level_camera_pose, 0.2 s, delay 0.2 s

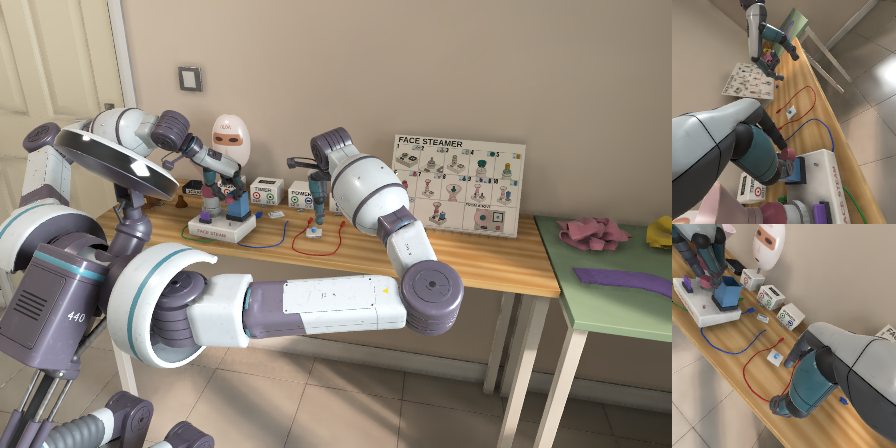R -35 578 1240, 0 100 0, -12 0 99, 36, tips 21 19 153, 21 97 155, 9 54 93. L -304 575 1333, 4 94 34, -100 6 -4, 8, tips 21 -39 153, 23 -80 154, 9 -56 79. Base. Camera 722, 1 44 90, 100 -3 0
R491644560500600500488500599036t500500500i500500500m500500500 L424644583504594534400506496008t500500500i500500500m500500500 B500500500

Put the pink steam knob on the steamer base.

R491645560500600500488500599037 L424657583505594534400506496000t501490497i501509497
